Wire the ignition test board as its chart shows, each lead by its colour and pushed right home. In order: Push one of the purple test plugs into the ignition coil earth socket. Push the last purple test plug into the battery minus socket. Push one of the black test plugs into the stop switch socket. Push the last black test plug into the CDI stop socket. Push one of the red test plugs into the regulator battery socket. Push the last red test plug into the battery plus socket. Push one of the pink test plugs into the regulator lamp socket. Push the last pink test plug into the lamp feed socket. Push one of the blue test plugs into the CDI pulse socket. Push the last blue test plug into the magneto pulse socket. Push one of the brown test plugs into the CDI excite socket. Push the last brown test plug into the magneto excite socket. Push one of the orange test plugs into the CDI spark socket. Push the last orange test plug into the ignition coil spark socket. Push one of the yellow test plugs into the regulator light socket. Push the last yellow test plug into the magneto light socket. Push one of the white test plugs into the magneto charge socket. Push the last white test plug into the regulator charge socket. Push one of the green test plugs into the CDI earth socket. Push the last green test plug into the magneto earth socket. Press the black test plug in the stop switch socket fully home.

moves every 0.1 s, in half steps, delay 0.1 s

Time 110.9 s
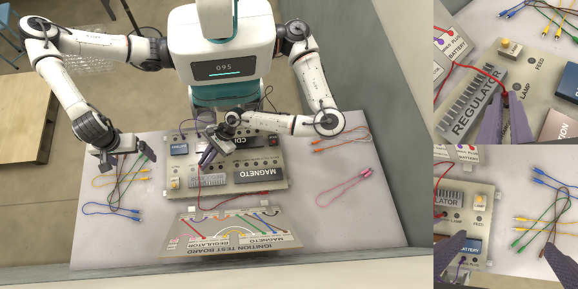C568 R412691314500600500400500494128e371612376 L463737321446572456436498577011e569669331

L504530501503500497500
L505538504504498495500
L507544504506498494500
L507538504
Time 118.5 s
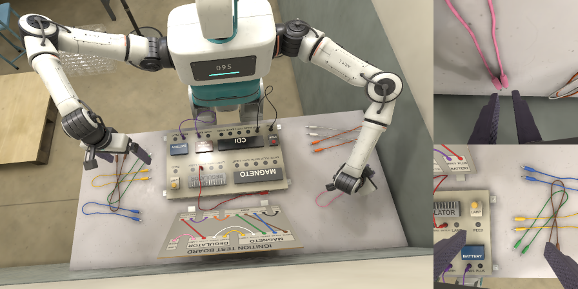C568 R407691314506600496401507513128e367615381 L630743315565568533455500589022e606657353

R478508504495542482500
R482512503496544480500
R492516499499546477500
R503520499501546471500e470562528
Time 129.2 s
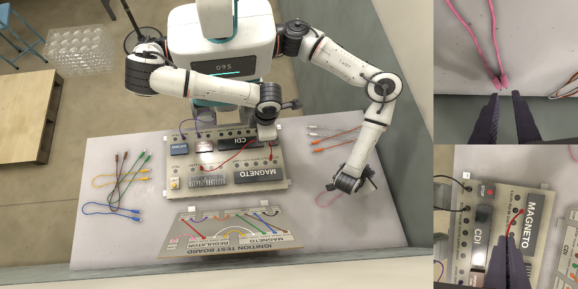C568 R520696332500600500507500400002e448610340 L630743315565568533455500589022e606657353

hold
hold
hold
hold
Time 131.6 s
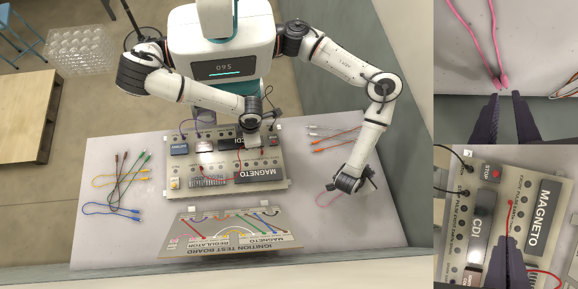C568 R509713333500600500514500401002e443609339 L630743315565568533455500589022e606657353

R456538494500494500500
R460542494499494502500
R463546492499496502500
R466550494500496500500
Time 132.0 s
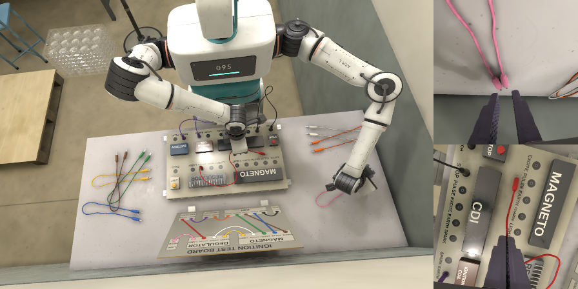C568 R499721331500600500518500402002e437611337 L630743315565568533455500589022e606657353

R470550495
R475550494500498500500
R480548496
R484548497
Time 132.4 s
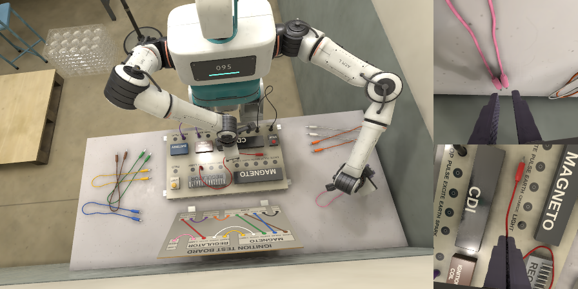C568 R492732330500600500520500402002e436615334 L630743315565568533455500589022e606657353

R487544496
R490536497500500500520
R494520498
hold
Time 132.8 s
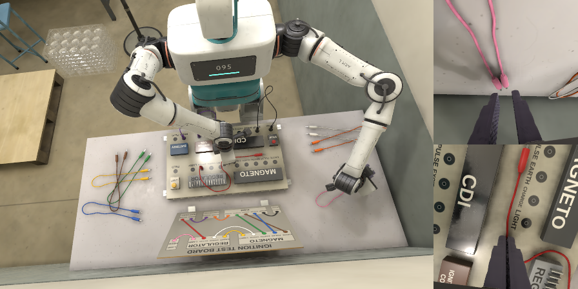C568 R489742329500600500521500402002e438619332 L630743315565568533455500589022e606657353

hold
hold
hold
R500496500
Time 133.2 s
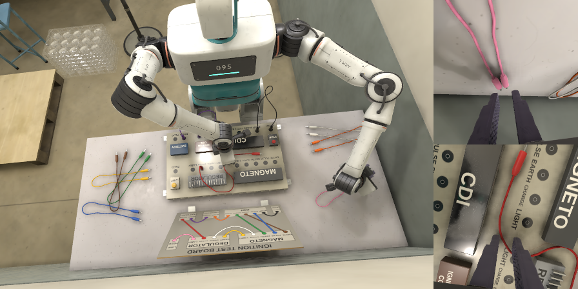C568 R489743329500600500521500402022e438619332 L630743315565568533455500589022e606657353

R502482501501500498500
R508466501501502492500
R530462503503504471500
R559466506506506454500
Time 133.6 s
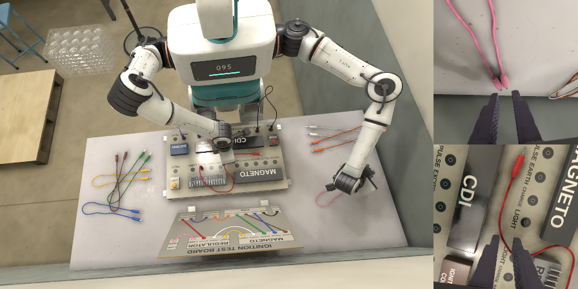C568 R490739329503600500520500402022e436617332 L630743315565568533455500589022e606657353

R579476508509506440500
R588482507510508434500
R586484508512508437500
R577484508510506440500
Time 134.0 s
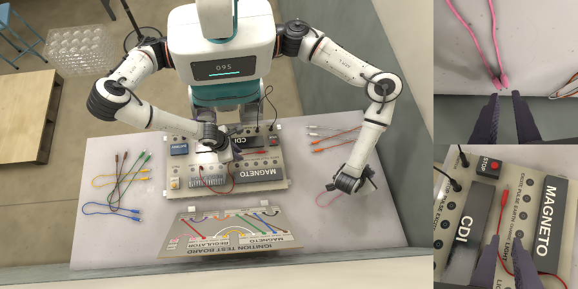C568 R505733331543590505515498401022e420622330 L630743315565568533455500589022e606657353

R557488505508504454500
R537492503505504470500
R518494502503502484500
hold
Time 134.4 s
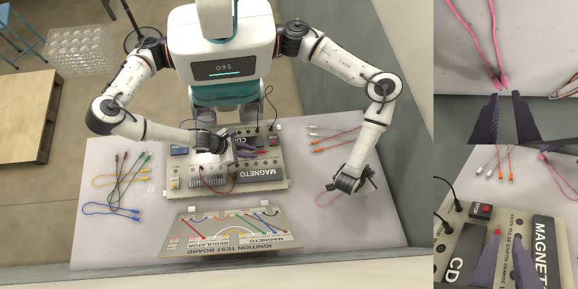C568 R518730332571570507511500401022e415633326 L630743315565568533455500589022e606657353

hold
R500502500
R503504503
R513512512e552472500
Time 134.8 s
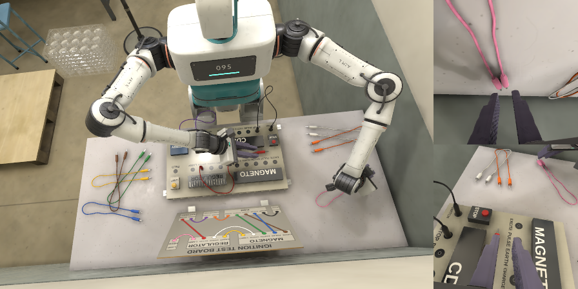C568 R519730332573568508511500401022e413635326 L630743315565568533455500589022e606657353

R521526519500504500500e587462502
R525542520500506500500
R523550520499506502500e585504497
R513544511
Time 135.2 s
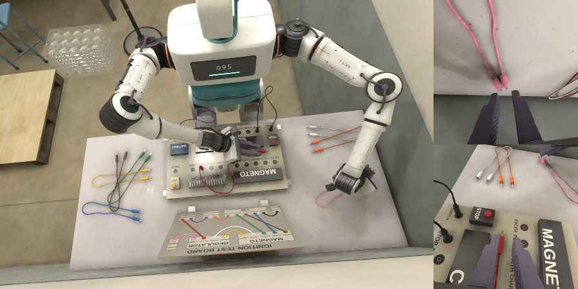C568 R523736335573568506508500400022e429630326 L630743315565568533455500589022e606657353

R503534503
R499518502e498522493
R499506502e493510496
Re498502499
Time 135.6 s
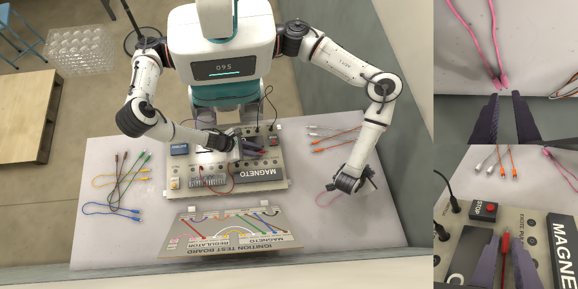C568 R525743337573569505507500400022e435634325 L630743315565568533455500589022e606657353

R500500500500500500478
hold
hold
hold
hold
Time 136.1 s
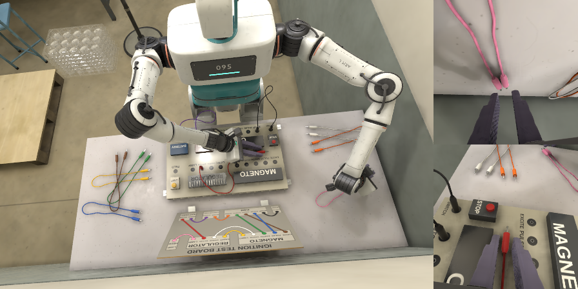C568 R525743337573569505507500400022e434635324 L630743315565568533455500589022e606657353

hold
hold
hold
R500480500
R503456499e474472509
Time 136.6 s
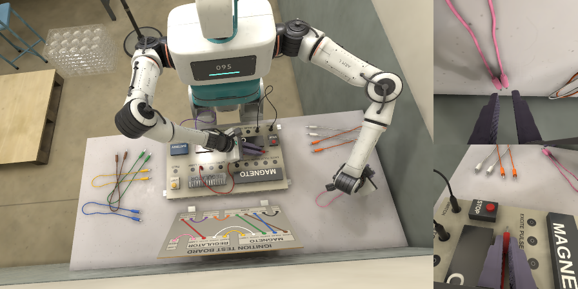C568 R525743337572569505507500400010e434635324 L630743315565568533455500589022e606657353

R508428501e466458514
R516406501e469440524
R524388503e477426535
R523384505498496499500e473430540
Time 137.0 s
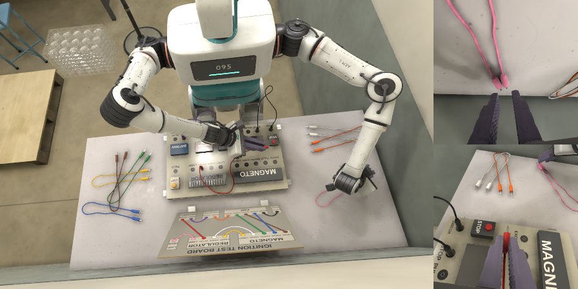C568 R527725337572569505507500400010e429625328 L630743315565568533455500589022e606656353

R499398508484482499500e453446537
R470420509470466497500e428468530
R444454512459456496500e412496518
R431486514453450496500e407520510
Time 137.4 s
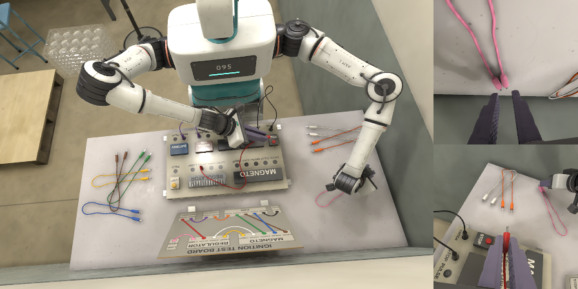C568 R525705339572569506523484404010e419612337 L630743315565568533455500589022e606657353

R424502514451450497500e401536509
R422502513451450497500e395548513
R422502513451448497500e393560521
R424502514451448497500e392570531
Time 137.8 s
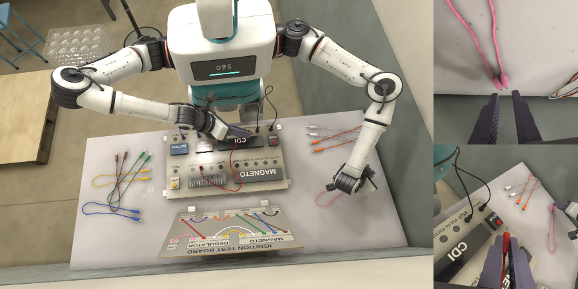C568 R508705342571570508555451432010e398618340 L630743315565568533455500589022e606657353

R424502514453448498500e397574541
R424502516453448496500e406572552
R424502516451448495500
R424502514451448495500
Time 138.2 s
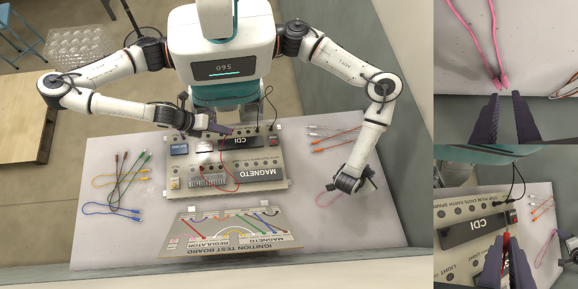C568 R491705345570570510571432479010e375634349 L630743315565568533455500589022e606657353

R422506513453446496500
R422510513453446496500
R424514516454446494500
R424518516454446494500
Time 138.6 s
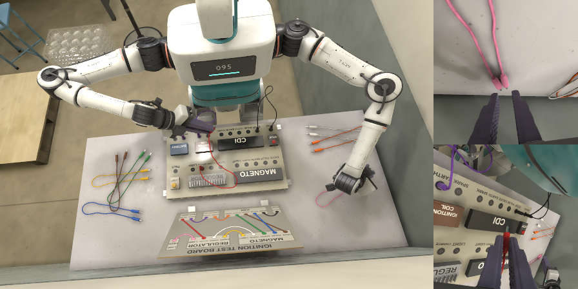C568 R474707348569571511565432532010e360647366 L630743315565568533455500589022e606657353

R424520514452446493500
R425524512452446493500
R422524513454446494500
R422524513454446494500
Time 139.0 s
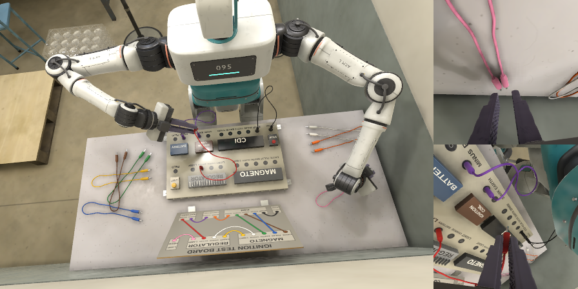C568 R457711351568572513539449576010e353658387 L630743315565568533455500589022e606657353

R423526511454446492500
R423526511454446492500e506534569
R425526512456446492500
R431526512458450493500
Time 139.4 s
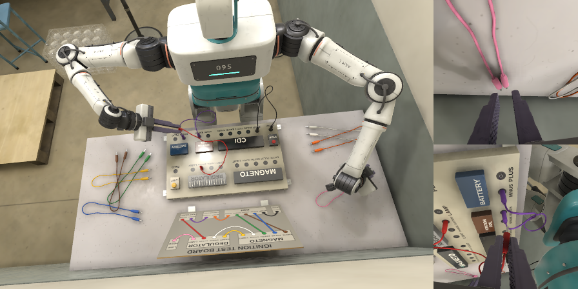C568 R440717355567572515501479598010e352665405 L630743315565568533455500589022e606657353

R447540508468462494500
R467552504480474498500
R485554502490488499500
R494546498
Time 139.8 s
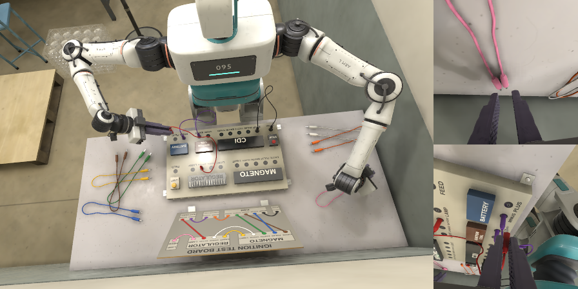C568 R430726356566573517476499597010e354668413 L630743315565568533455500589022e606657353

R498526499
R500508500499500502500
hold
hold
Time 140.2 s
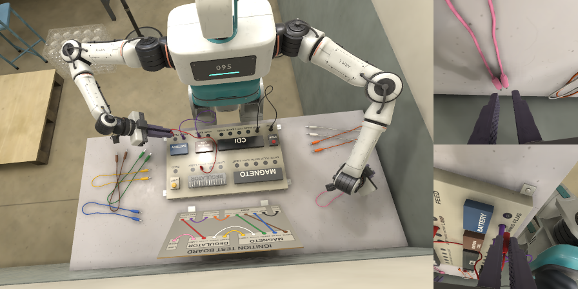C568 R430731357566573516476500597010e354667412 L630743315565568533455500589022e606657353

R499510496500498500500
R499520496498498499500e497488482
R499524497e498488487
R500520500e498486487
